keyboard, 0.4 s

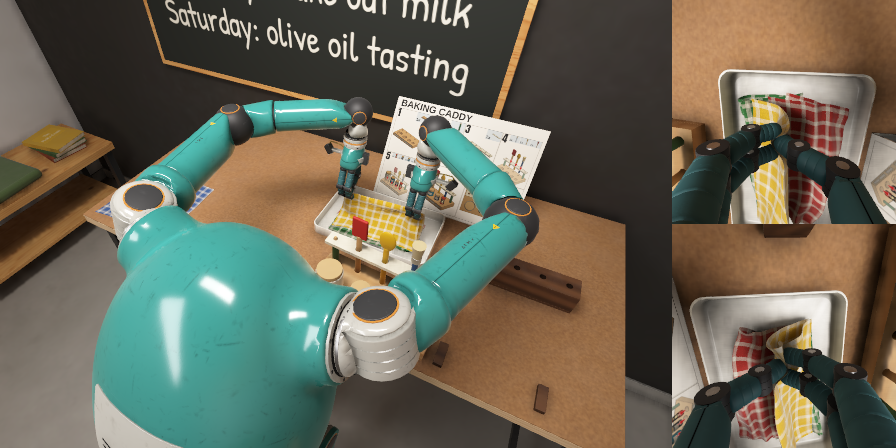R 209 724 753, -7 99 -11, -46 -13 -88, 0, tips 0 -6 141, 12 6 144, -12 3 145. L 38 726 843, -7 99 -10, 47 12 88, 0, tips 0 -1 143, 12 -10 145, -12 -12 145. Base. Camera 828, 0 71 70, 100 0 0

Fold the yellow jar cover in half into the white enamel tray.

R> d6 f12 w10 L> d6 f12 w9
